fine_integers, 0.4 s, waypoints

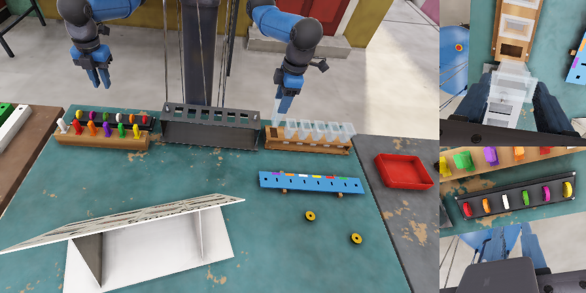R 401 -272 181, 0 0 -100, -2 -100 0, 24. L 436 307 190, 0 0 -100, 100 0 0, 55. Base. Camera 1032 87 692, -62 4 -78, -3 100 8
40084,-27247,18132,-31404,261,-44,2352,43578,30687,19027,22212,22211,52,5531,0,0,0

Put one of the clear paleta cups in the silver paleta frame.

40106,-27253,18121,-31401,261,-41,2352,46648,18824,20483,22473,21931,-27,5100,12,-6,-1
